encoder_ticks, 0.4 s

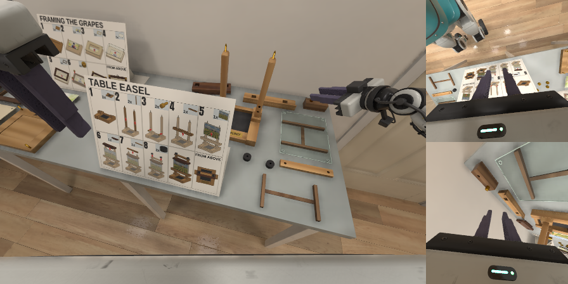R joints 36 62 -39 85 -101 32 -34, 657 -387 131, 79 28 -54, -50 82 -30, 31. L joints 125 58 -94 120 -61 102 -133, 339 239 323, 0 0 -100, 30 95 0, 34. Torso joints 361. Base. Head 0 54. Camera 143 0 541, 59 0 -81, 0 -100 0
2462,2749,1601,3012,896,2412,1660,31,3470,2713,976,3419,1355,3212,537,34,361,0,0,2048,2045,2661

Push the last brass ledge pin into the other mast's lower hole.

2588,2630,1591,2793,892,2519,1731,31,3470,2713,976,3418,1356,3212,537,34,361,0,0,2048,2045,2661
